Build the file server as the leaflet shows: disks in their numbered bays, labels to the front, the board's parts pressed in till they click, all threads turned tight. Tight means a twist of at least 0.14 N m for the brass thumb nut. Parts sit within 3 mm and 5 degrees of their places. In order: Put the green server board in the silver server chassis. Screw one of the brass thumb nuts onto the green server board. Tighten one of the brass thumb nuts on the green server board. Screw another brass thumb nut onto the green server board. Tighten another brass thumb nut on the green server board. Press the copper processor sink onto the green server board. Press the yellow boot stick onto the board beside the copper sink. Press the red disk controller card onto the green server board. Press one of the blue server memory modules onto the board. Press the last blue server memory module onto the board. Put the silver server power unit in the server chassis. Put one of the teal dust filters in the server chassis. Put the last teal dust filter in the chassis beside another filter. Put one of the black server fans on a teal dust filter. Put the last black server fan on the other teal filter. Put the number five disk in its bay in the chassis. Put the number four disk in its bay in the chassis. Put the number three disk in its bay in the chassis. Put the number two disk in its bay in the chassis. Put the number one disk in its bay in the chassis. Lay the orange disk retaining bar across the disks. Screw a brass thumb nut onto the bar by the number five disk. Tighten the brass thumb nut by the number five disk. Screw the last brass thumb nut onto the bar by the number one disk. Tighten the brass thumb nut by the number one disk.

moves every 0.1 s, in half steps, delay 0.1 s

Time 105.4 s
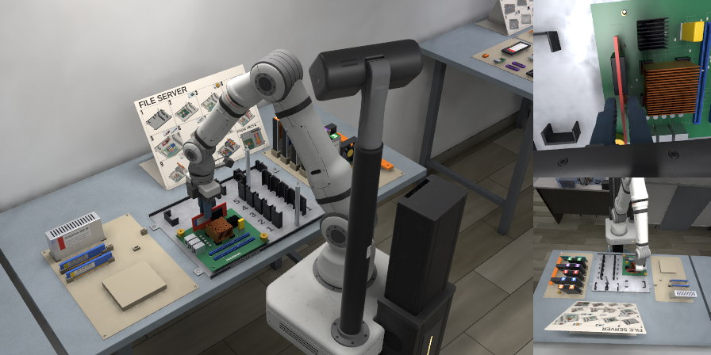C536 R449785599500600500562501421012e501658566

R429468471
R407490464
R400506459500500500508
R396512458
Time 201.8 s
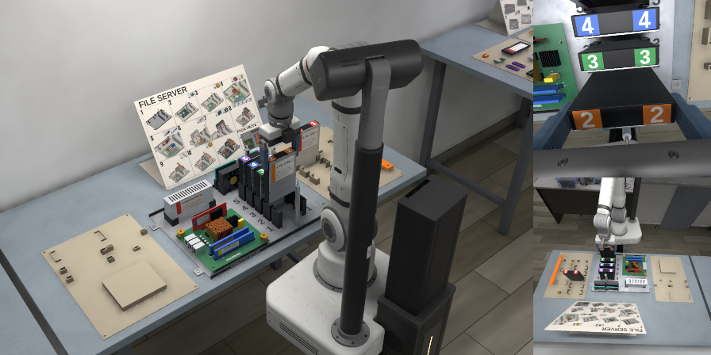C536 R504753618500600501579500562101e540644548

R500528500498500499500
R500534500
R500540500
R501544498
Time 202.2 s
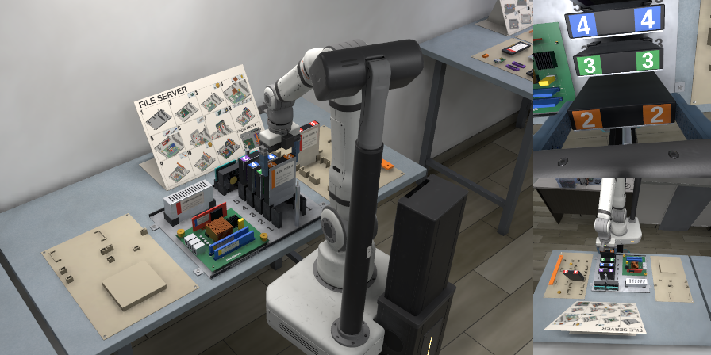C536 R504759618500600500579500562101e538645551

R501542498
R500534500
R502518501
hold
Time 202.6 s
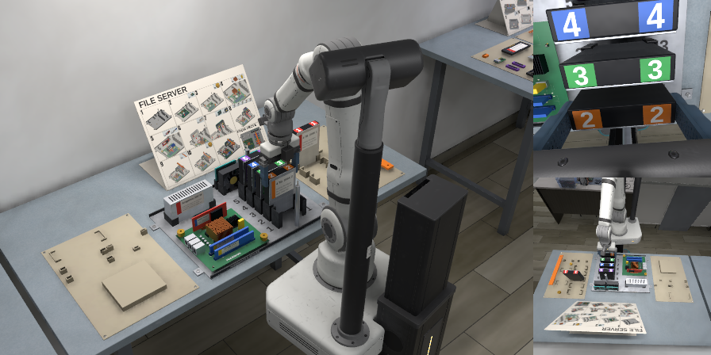C536 R504769618500600500579500562101e535646558

hold
hold
R500500500500500500510
hold
hold
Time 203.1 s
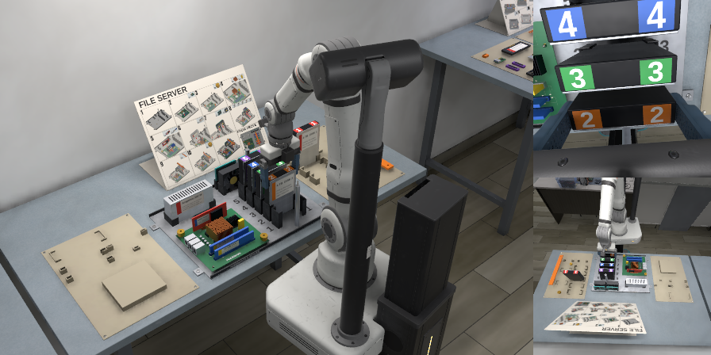C536 R504769618500600500579500562101e534646558

hold
R501496498
R501480498
R501460504
